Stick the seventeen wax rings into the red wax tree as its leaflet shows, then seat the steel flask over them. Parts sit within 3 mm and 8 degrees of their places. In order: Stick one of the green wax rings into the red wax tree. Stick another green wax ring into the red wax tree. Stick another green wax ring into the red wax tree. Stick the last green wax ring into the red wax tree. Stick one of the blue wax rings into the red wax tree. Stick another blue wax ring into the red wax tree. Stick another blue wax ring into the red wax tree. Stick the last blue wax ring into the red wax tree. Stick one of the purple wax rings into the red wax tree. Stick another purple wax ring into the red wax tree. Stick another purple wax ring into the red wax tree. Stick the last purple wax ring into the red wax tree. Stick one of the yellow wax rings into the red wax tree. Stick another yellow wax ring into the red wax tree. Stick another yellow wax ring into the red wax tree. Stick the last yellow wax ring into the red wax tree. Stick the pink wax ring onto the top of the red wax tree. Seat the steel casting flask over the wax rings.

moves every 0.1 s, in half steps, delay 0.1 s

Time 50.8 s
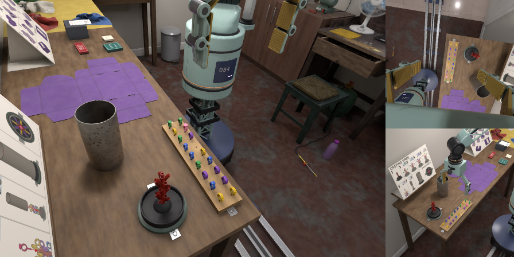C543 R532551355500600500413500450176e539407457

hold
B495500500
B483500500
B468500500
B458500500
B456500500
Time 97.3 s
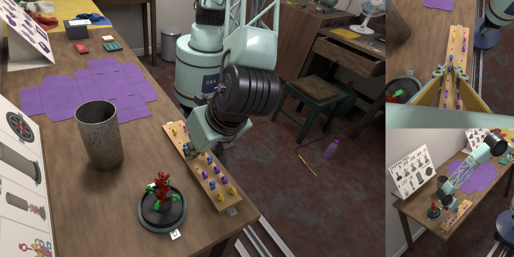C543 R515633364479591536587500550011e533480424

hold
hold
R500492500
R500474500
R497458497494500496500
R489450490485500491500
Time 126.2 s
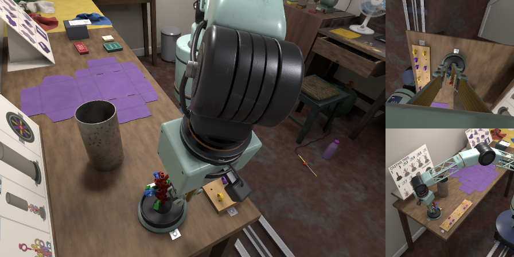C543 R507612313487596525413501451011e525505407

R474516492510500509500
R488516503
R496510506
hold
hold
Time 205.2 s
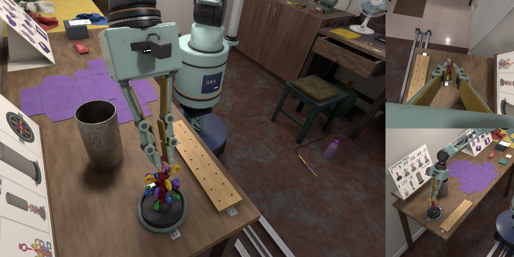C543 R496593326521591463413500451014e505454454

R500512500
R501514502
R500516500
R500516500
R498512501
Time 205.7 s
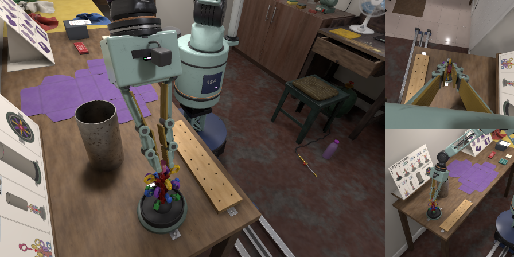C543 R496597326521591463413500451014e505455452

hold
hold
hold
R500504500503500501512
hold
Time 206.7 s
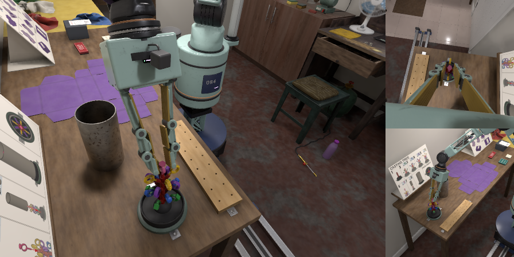C543 R496595326521591463413500451026e505455453

R497456503
R480458515503500501540
R456472535509500505540
R439486551514500507540
R435496555516500506540
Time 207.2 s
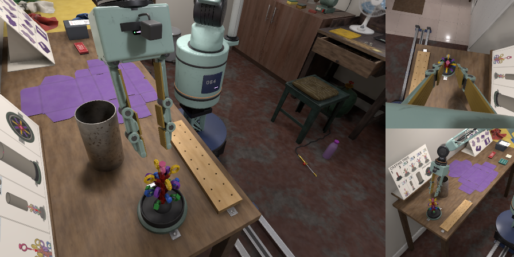C543 R488586333518593468413500451055e504451459

R433500556517500508540
R433502556517500510540
R435502555517500510540
R433504556517500510535
R433504556517500510500
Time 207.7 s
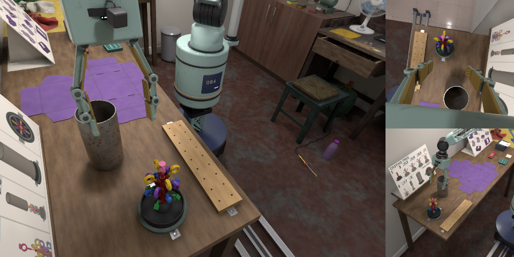C543 R470587348511597480413500451127e498449462

R435504555517500510500
R434508553517500510500
R436510552517500510500
R444512547518500512500
R461514535518500512500
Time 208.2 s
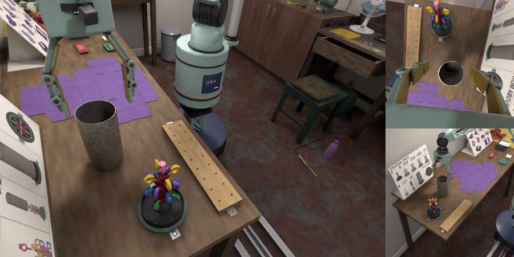C543 R452588363504600494413501451133e493450464

R479512518513500510500
R492506506
R499500503503500503500
R500502500
hold
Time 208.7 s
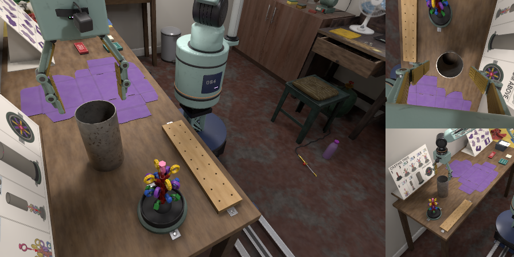C543 R450590365500600499413500451133e492452462

hold
R500520500
R501540497
R501554497
R500554500500500500488
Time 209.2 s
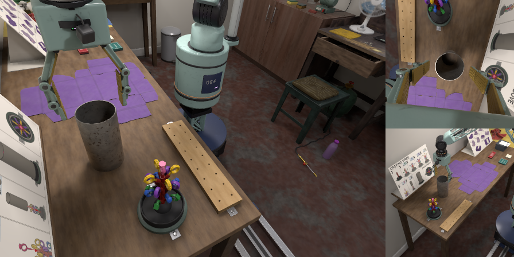C543 R450597365500600500413500451133e491454458

R500544500
R500532500500500500482
R501520502
R500512500498500501500
R500504500
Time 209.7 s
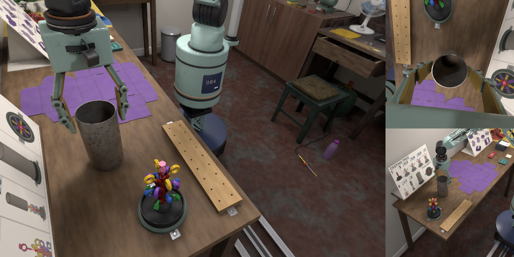C543 R450606365500600500413500451115e490457455

hold
hold
R500500500500500500460
R500500500500500500460
R500500500500500500460
R500500500500500500460
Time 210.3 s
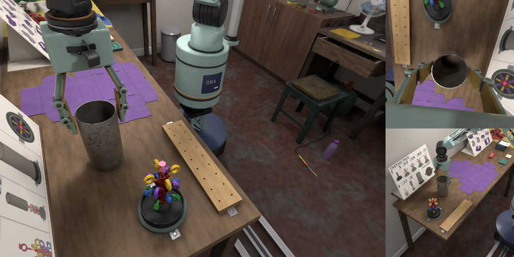C543 R450606365500600500413500451101e490457455

R500500500500500500490
R500500500500500500490
R500498500500500500490
R500490500
R500478500
R500460500
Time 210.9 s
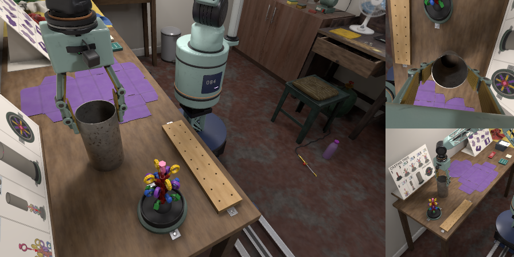C543 R450604365500600500413500451100e490457456

R502444499
R505424496
R509416492
R518412486
R524414476
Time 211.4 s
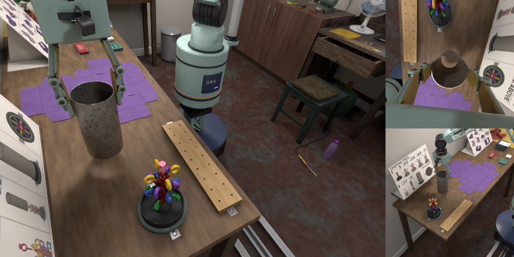C543 R452586363500600500413500451100e494451461

R534416472
R539420465
R546426460
R549432459
R552436455
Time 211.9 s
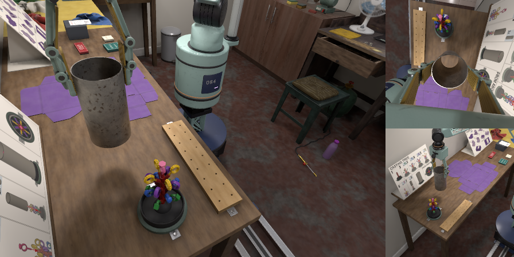C543 R463566353500600501413500451100e501450460

R553440452
R557444451
R559448450
R561452449
R563456448
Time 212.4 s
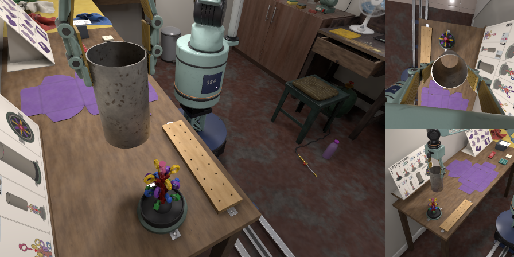C543 R479552340500600501413500451100e508454453

R561460449
R557468451
R551484456
R544498461
R532510473
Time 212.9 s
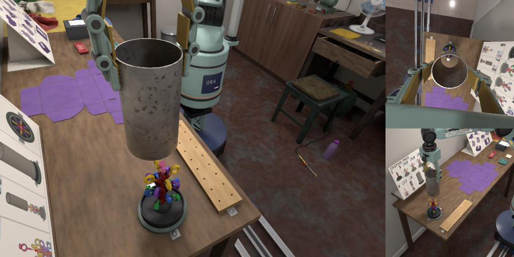C543 R494546327500600501413500451100e514461443

R520516485
R508518494
R504512498
R500506500
R500500500
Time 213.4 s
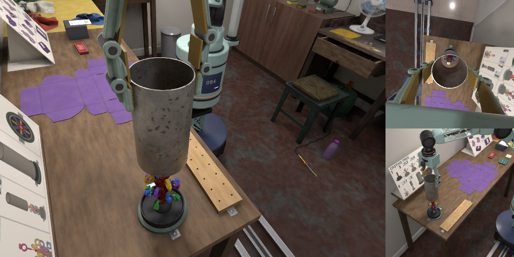C543 R497552324500600500413500451100e515463441

hold
hold
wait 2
R499500503
R499508503503500501500
R498518501
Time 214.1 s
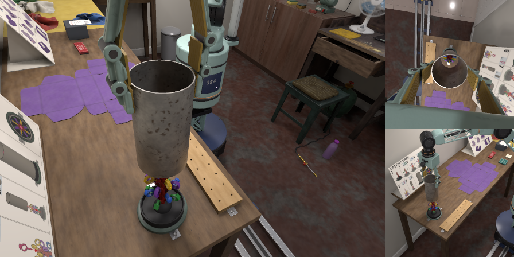C543 R497553325500600500413500451100e515463441

R500530500
R501538502
R501542502
R499542503500500500500
R500542500
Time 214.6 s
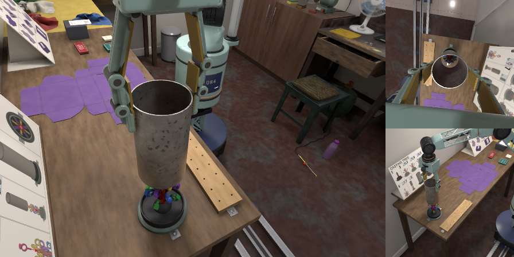C543 R497565324500600500413500451100e515464440

R501536502
R501530502
R500518500
R501510502
R501502502
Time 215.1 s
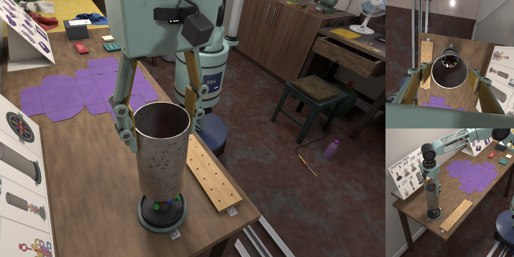C543 R497575324500600501413500451100e515466438

hold
hold
hold
hold
R498496501
R498500501
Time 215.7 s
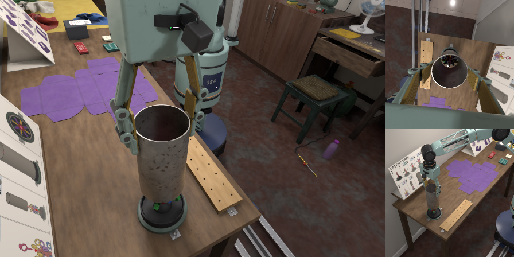C543 R497576324500600501413500451100e515466438

R500510500
R500520500
R501530502
R501534502
R501536502
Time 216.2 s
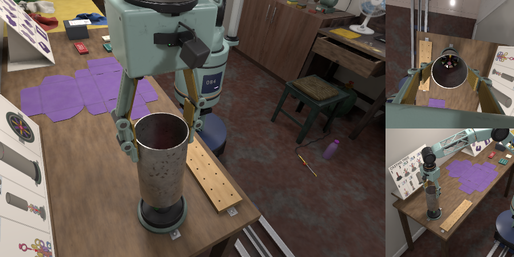C543 R497583324500600501413500451100e514467436

R500536500
R501536502
R500532500
R501524502
R501520502
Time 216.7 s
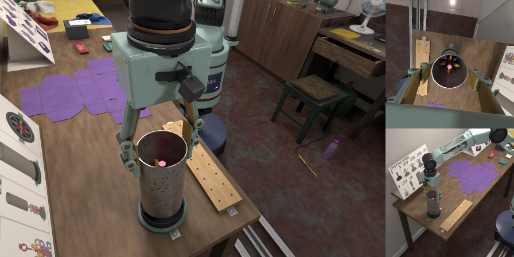C543 R497594324500600501413500451100e514470434

R501514502
R500510500
R498508501
R498510501
R500502500
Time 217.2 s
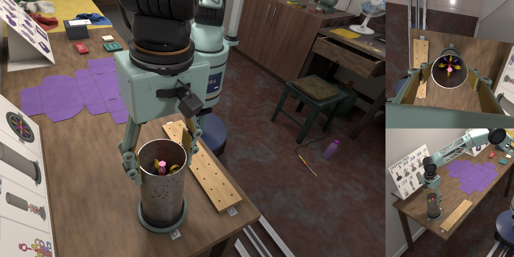C543 R497600324500600501413500451100e514472432

hold
hold
R501506502500500500532
hold
hold
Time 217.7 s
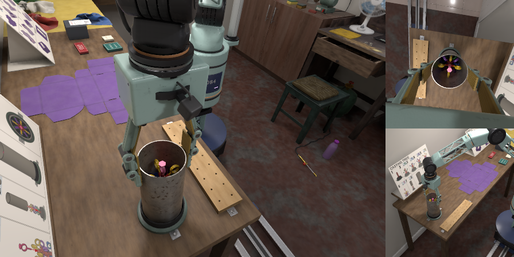C543 R497600325500600501413500451108e514472432

hold
hold
hold
R500490500
R500470500
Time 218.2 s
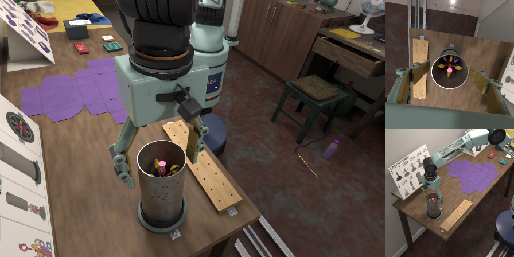C543 R497601325500600501413500451133e514472432

R500448500
R500432500
R500422500500500500500
R500414500
R499418498
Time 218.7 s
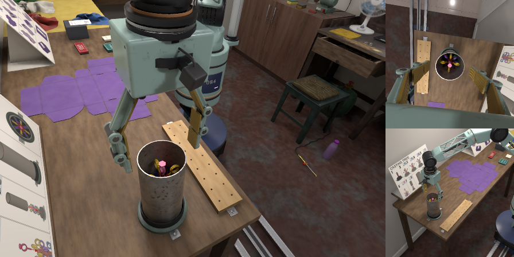C543 R497584325500600500413500451133e515466438

R500432500
R500458500
R500482500
hold
hold
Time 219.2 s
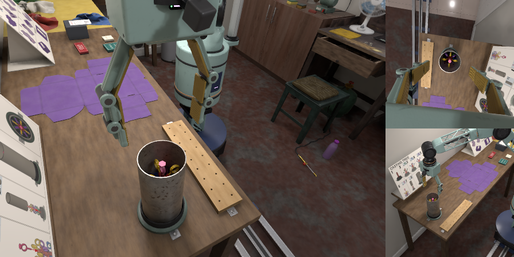C543 R497571325500600500413500451132e515465439

hold
hold
hold
hold
hold
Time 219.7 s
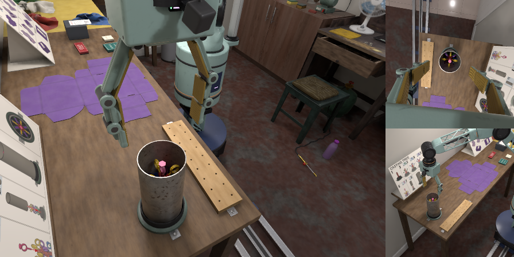C543 R497571325500600500413500451133e515465439

hold
hold
hold
hold
hold
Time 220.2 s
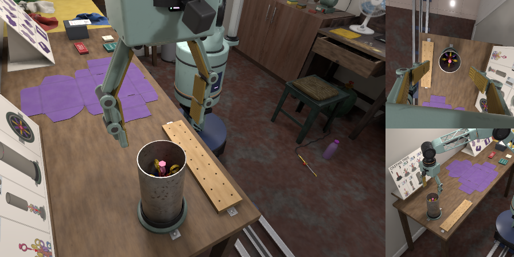C543 R497571325500600500413500451133e515465439

done
